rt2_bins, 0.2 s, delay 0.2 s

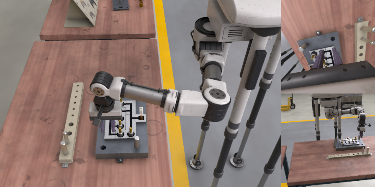R 657 282 986, -1 0 -100, 100 -5 -1, 28. Base. Camera 582 1038 1895, -4 -71 -70, -100 7 -1

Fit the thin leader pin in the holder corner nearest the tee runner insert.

0 170 120 126 128 128 128 191 128 128 128
